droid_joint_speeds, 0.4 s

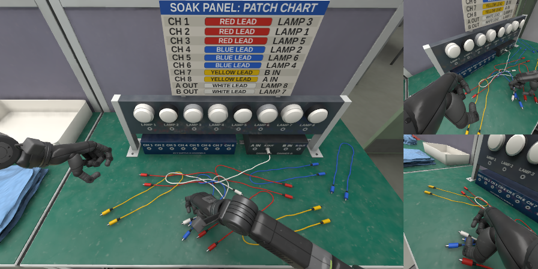R joints 11 26 -55 118 20 -60 44, 285 37 852, -19 36 -91, 90 44 -1, 13, tips 17 27 106, 18 67 107, 7 44 74, -10 40 66, -22 39 60. L joints -4 70 2 120 92 -60 16, 351 276 1028, -21 -46 -86, -95 32 6, 13, tips 17 -27 106, 18 -66 108, 6 -43 75, -10 -40 66, -22 -39 60. Torso joints 393. Base. Head 0 47. Camera 69 2 1485, 68 0 -73, 0 -100 0

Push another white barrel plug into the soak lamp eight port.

[-0.01, 0.00, -0.07, -0.12, -0.02, 0.16, -0.05, 0.86, 0.000, 0.000, 0.000, 0.000, 0.000, 0.000, 0.000, 0.000, 0.000, 0.000, 0.000, 0.000, 0.000, 0.000, 0.000, 0.00, 0.00, 0.00, 0.00, 0.00, 0.00, 0.00, 0.87, 0.000, 0.000, 0.000, 0.000, 0.000, 0.000, 0.000, 0.000, 0.000, 0.000, 0.000, 0.000, 0.000, 0.000, 0.000, 0.001, 0.000, 0.000, 0.000, 0.00, 0.00]
